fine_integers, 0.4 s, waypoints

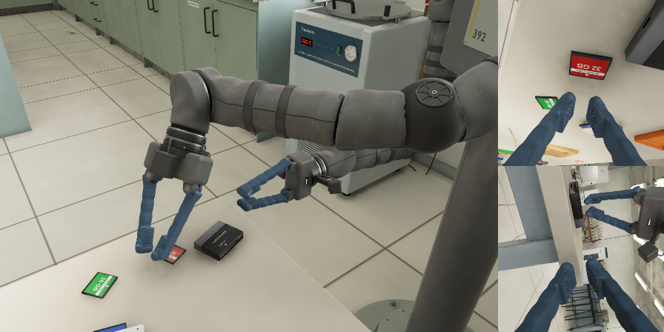R 594 10 2, 92 38 0, 0 0 100, 14. L 774 155 40, 40 43 -81, -74 67 0, 16. Camera 726 647 492, -18 -82 -54, -98 22 -1
59355,1046,170,10008,14920,14920,1409,77414,15538,4029,-10338,23273,3326,1557

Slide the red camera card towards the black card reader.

59401,830,171,9409,15536,15524,1409,77418,15543,2339,-10325,23274,3322,1557
